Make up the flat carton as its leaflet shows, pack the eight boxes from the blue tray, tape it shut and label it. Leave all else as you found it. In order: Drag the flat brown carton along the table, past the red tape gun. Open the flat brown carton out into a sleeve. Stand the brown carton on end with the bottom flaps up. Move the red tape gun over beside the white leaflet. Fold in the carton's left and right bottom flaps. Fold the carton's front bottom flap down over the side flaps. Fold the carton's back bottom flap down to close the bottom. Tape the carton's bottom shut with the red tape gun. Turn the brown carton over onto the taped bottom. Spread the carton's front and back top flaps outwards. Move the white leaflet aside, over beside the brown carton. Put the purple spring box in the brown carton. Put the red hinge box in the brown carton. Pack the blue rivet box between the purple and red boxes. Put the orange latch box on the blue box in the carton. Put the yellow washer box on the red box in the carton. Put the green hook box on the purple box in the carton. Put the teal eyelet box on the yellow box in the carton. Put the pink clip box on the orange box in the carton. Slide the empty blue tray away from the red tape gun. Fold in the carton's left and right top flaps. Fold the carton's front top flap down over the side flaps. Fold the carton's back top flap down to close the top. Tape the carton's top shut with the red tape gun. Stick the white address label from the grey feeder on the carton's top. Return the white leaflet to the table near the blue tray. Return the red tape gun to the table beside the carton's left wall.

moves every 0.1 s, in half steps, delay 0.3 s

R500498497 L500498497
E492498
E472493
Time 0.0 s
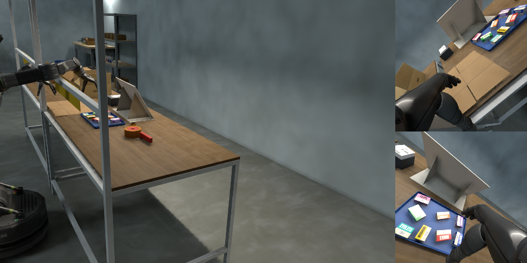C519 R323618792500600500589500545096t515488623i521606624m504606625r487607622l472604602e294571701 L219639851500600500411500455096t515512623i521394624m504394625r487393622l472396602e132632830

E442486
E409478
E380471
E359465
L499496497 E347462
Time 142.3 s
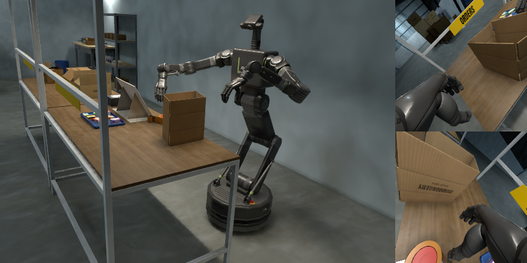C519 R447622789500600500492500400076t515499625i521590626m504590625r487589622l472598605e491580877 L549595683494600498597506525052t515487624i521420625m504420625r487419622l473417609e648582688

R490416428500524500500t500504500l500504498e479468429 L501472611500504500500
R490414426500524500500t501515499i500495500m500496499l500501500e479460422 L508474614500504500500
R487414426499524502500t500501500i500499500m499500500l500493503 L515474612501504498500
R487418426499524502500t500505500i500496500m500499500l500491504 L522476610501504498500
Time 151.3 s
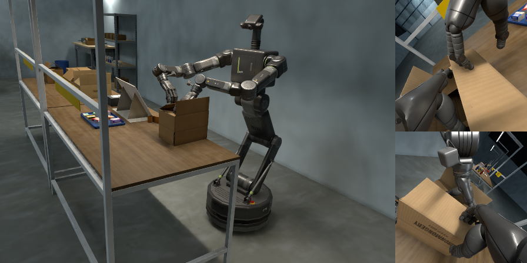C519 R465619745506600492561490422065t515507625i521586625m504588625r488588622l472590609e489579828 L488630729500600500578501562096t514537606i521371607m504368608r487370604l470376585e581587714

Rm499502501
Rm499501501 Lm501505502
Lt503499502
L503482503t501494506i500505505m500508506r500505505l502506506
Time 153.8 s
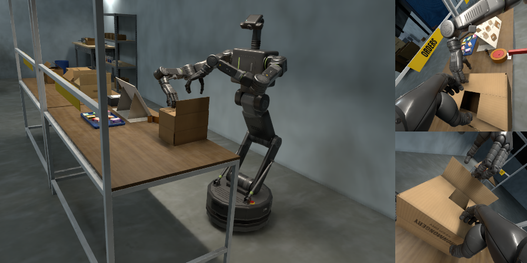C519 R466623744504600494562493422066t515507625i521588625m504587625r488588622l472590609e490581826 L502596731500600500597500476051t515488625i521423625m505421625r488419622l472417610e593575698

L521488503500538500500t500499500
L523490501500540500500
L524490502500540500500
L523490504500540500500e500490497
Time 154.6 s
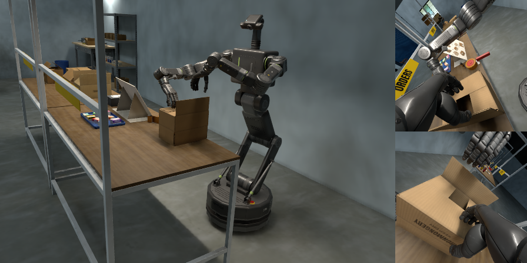C519 R466623744504600494562493422066t515507625i521588625m504587625r488588622l472590609e490581826 L511592732500600500570500428052t515487625i521420625m505420625r488419622l472417610e595574696

L503560500
L482544524
L465528544
L460526553
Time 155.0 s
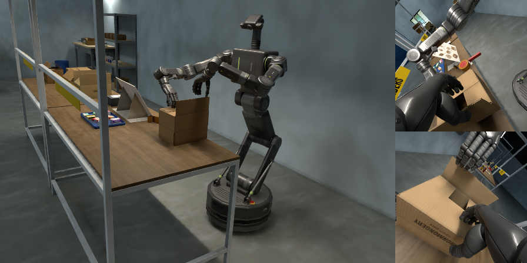C519 R466623744504600494562493422066t515507625i521588625m504587625r488588622l472590609e490581826 L514601730500600500562500421052t515487625i521420625m505420625r488419622l472417610e597577696

L463532550
Rm499505502 L466540547t500495500
Rm499508502 L471550541t501491500
Rm499511502 L475558536t501488500
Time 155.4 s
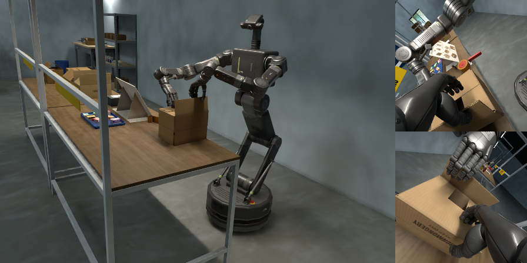C519 R466623744504600494562493422064t515507625i521588625m504583625r488588622l472590609e490581826 L508607738500600500562500421057t515492625i521420625m505420625r488419622l472417610e593580700

Rm499512502 L481564526t501487500
Rm499512502 L490564515t501488500
Rm499512502 L496550507t502488499
R502514501504500501500i500499500m499512502 L500530503
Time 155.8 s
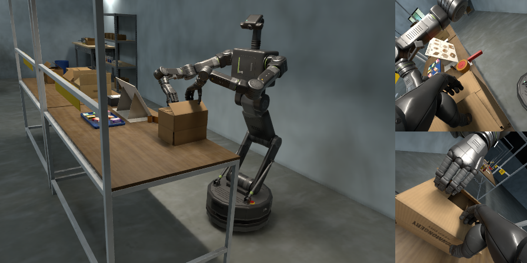C519 R466623745503600494562493422064t515507625i521588625m504582625r488588622l472590609e490580827 L502616745500600499562499421056t514491624i521420625m505420625r488419622l472417610e587584705

Rm499513502 Lt501490499
Ri500498500 Lt501493500i500497501m499498501
Rm499513502
R502508501t500498500i500501500m499515502r500502500l500502499 Li500496501
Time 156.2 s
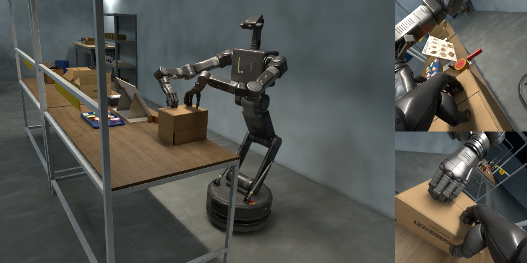C519 R466623745503600494562493422065t515507625i521588625m504585625r488588622l472590609e490580827 L501622747499600500562500421048t515485624i521422625m505421625r488419622l472417610e587587708

R499472504m499515502 Lt501495500
R494436513m500513501 Lt501496500i501495500
R478430542m501499499 Lm500499500
R465460575m501491499 Lt500499500i500496500
R457488600m501490499
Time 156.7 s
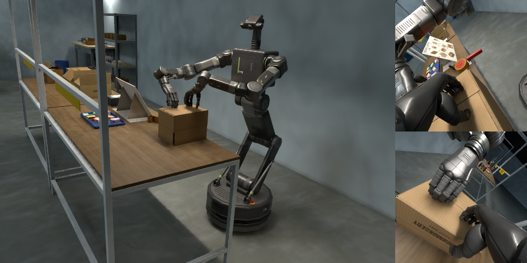C519 R466622745503600495562494422072t515505625i521588625m503597627r488590622l473589609e489580827 L501622747499600500562501421048t515483624i521421626m504419625r488419622l472417610e587588708

R460500605498500499500m500493499e488502579 Lt499501500
R474512604495502496500e495510590 Lt499502501m500501501
R492524606492502494500e503520602 Lt499502501i500498500
R510534606489504491500 Lt499503501i500498500
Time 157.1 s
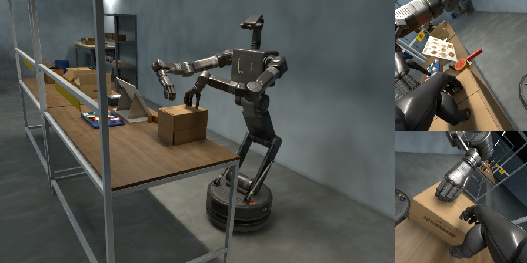C519 R460613757503600496562495422071t515505625i521589625m504593626r488590622l473589609e486577836 L501622747499600500562500421049t516482624i521419625m504419625r488419622l472417610e587587708

R520536603488504490500
R525538600488504490500 Lt499503500i500502500
R525540600487504491500 Lm500498500
R525540600487504491500 Li500502500m500497500
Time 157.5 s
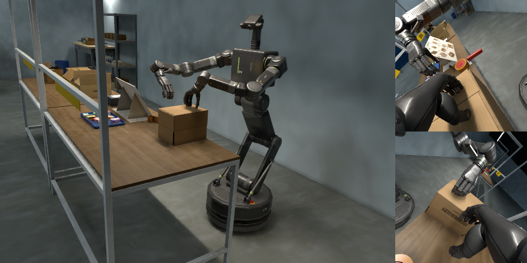C519 R457617779506599490560488421070t515505625i521589625m504590625r488590622l473589609e487581857 L500622747500600500562500421050t516484624i521417625m504421625r488419622l472417610e587587708

R524540602488504490500 Lt498502500i500502500
R525540600488506490500 Lm500497500
R525540600488506490500
R525540600489504491500e539476572 Lm500498501
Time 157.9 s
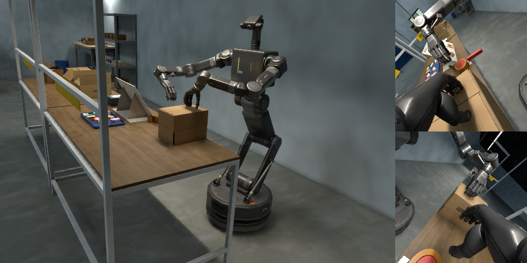C519 R462625799512597481557477421069t515505625i521589625m504590625r488590622l473589609e493585878 L500622747499600500562500421051t515486624i521419625m504421625r488419622l472417610e587587708

R525540600488504490500e532470561
R525542600487504491500
R526548596487504491500
R529562571491504492500
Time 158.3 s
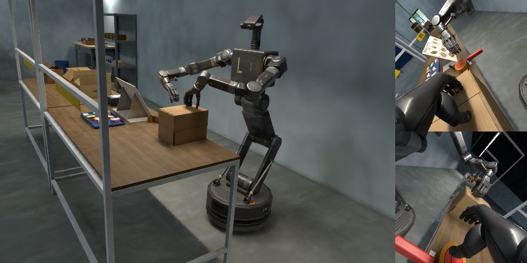C519 R467633819518594472552467421069t515505625i521589625m504590625r488590622l473589609e502582895 L501622747499600500562500421053t515487624i521420625m504419625r488419622l472417610e587587708

R529578543492502494500 Lt499500501
R530592502
R526588475 Li500500501
R519560471 L504518495
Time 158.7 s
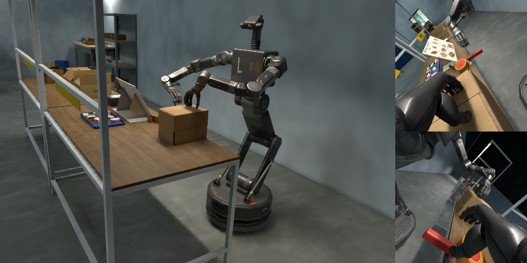C519 R472643837522590463547457423069t515505625i521589625m504590625r488590622l473589609e507578904 L501622747499600500562500421053t515488624i521420625m504419625r488419622l472417610e587588708

Lt499500500
Lm500499500
Lt499499500
Li500499500
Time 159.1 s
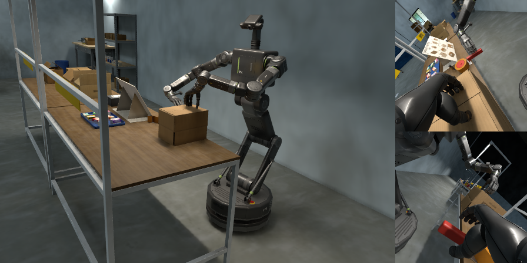C519 R477660836524589461546454424069t515505625i521589625m504590625r488590622l473589609e510589900 L501622747499600500562500421053t515487625i521420626m504419626r488419622l472417610e587587708

Lm500501500
Lt499499500
R497500497
R495500496 Lt499498499i500498499
hold
Lm500502500
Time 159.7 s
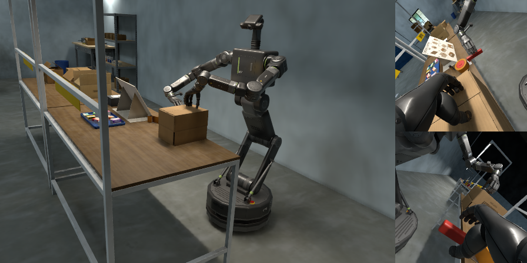C519 R477660836523589461547455424069t515505625i521589625m504590625r488590622l473589609e510589900 L501622747499600500562500421053t515488625i521421626m504419626r488419622l472417610e587587708

R501498498
Lt499497500
R505510494
R510532485e500518484 Lt499496500i500500501
R515550476
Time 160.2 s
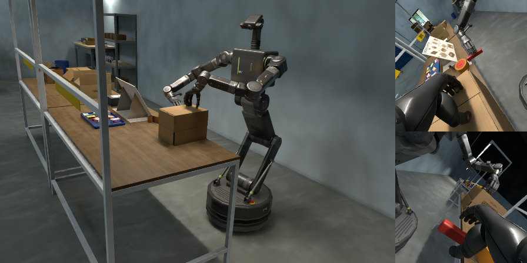C519 R477660835523589461547455424069t515505625i521589625m504590625r488590622l473589609e510590899 L501622747499600500562500421054t515488624i521419625m504419625r488419622l472417610e587588708

R516556475 Lm501502500
R516554475 Lt499495500
R514544480 Lm500502500
R510536482 Li500501500
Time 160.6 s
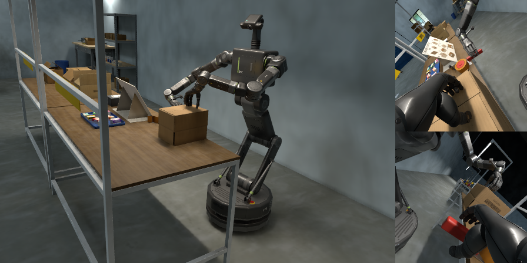C519 R478667832523589461547454424069t515505625i521589625m504590625r488590622l473589609e510593897 L501622747499600500562501421054t515488624i521419625m504419625r488419622l472417610e587587708

R509534484 Lm500499500
R507526485 Li500502500m500499500
Lm500498500
Rl500503499
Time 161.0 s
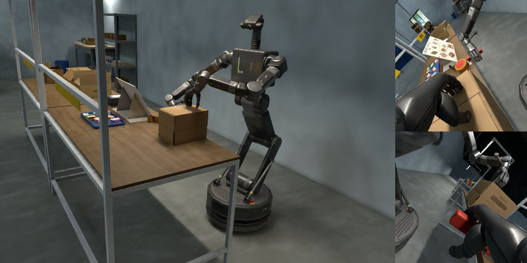C519 R481676829523589461547454424069t515505625i521589625m504590625r488590622l473589609e511600891 L501622747499600500562501421053t515487624i521418625m504421625r488419622l472417610e587588708

hold
Rl499504499 Lt500495500i500503500
Ri500493500m500492500r500493500l497504499 Lt500495501
Ri500486501m500489502r499485500l494493502
Ri502488501m499490502r497486500l497484504
